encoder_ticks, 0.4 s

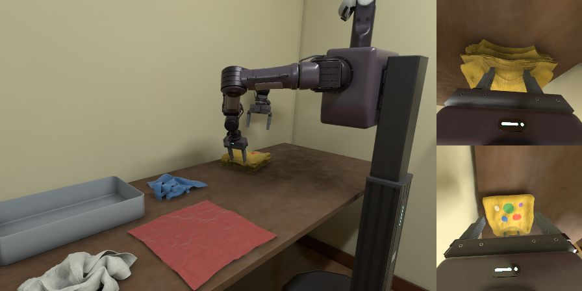R joints 100 22 -111 65 -72 26 31, 596 -122 986, -5 21 -98, -97 -24 0, 110. L joints 86 34 -113 84 -44 9 66, 546 93 855, 9 -37 -93, 97 24 0, 62. Torso joints 772. Base. Camera -360 1147 1271, 68 -69 -25, -70 -71 2
3184,2299,790,2785,1230,2342,2402,110,3024,2431,760,2999,1548,2147,2796,62,772,0,0,2048

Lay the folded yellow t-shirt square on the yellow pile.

3183,2298,790,2783,1230,2343,2401,110,3011,2424,758,2985,1557,2145,2789,62,772,0,0,2048
